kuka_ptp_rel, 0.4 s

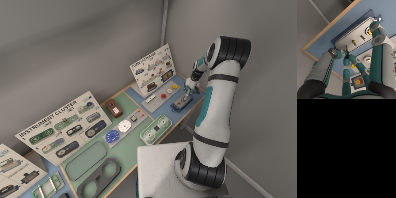R joints 20 47 94 3 38 -61, 598 -187 963, 1 3 -100, 78 62 3, 7, tips 0 -11 146, 89 -29 145, 7 10 146, -6 9 145, -89 -29 145. Torso joints 829. Camera 14 179 1764, 56 -5 -83, -9 -100 0

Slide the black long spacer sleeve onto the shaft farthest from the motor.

PTP_REL {A1 0.05, A2 0.89, A3 -0.26, A4 0.04, A5 -0.63, A6 -0.10}
GRIP(0.0)
